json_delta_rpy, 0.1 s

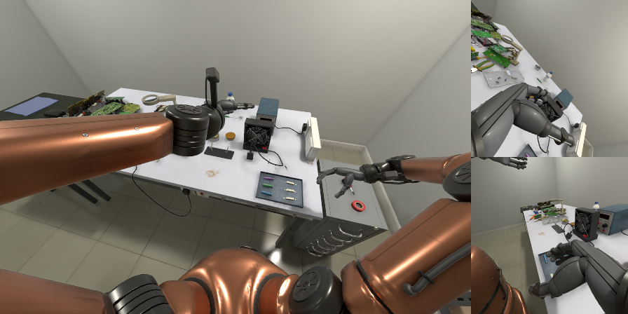R 335 -341 926, -47 68 -57, 84 54 -4, 57, tips 12 4 105, 18 74 105, 3 74 105, -10 76 102. L 456 -31 1184, 50 -84 -18, -77 -53 34, 79, tips 13 6 104, 18 -85 105, 3 -85 105, -11 -85 102. Camera 59 -3 1410, 67 -3 -74, -4 -100 0

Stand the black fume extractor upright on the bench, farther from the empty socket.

{"right": {"position": {"x": 3.4, "y": 4.8, "z": -1.5}, "rotation": {"roll": -1.3, "pitch": -1.2, "yaw": 4.0}, "grip": 0.72}, "left": {"grip": 0.97}}
